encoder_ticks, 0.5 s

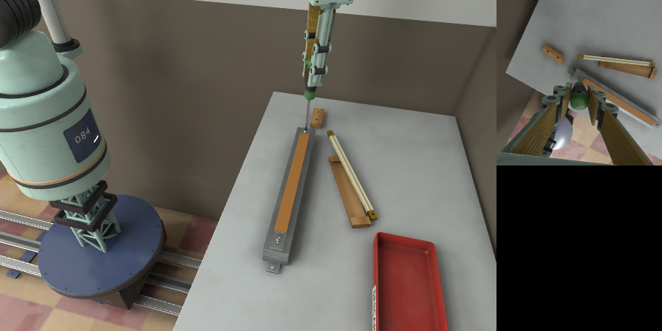R joints -7 31 104 0 45 164, 765 95 219, 1 0 -100, 40 -92 0, 32. Torso joints 147. Camera 815 -641 600, -20 70 -68, 96 27 -1
1964,2404,3227,2049,2558,3911,32,147

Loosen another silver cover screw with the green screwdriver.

1964,2409,3221,2049,2563,3396,0,147
